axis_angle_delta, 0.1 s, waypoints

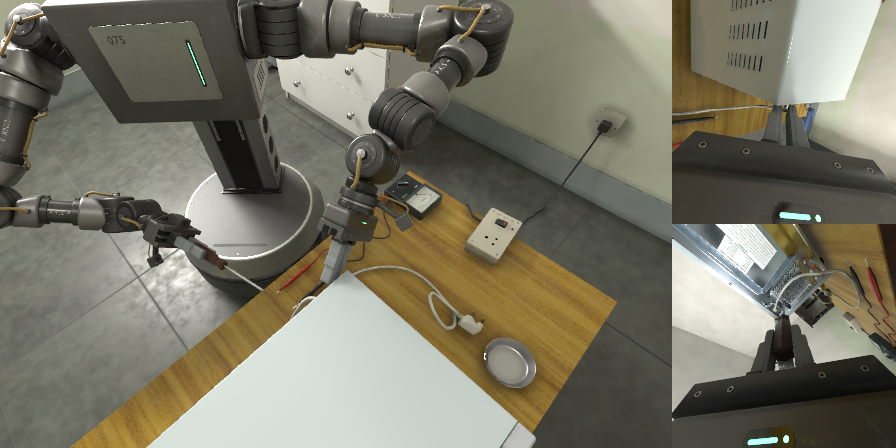R 439 78 170, 50 87 -1, -48 27 -84, 22. L 537 358 255, 69 -36 -62, 45 -46 77, 8. Camera 821 407 801, -58 -6 -81, -3 100 -6

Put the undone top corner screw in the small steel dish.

right position: 0.0 0.0 0.0; rotation: 0.95 -0.31 0.10 0.4; gripper: 1.2
left position: -0.3 -0.2 0.0; rotation: 0.73 -0.64 0.26 0.7; gripper: 0.8
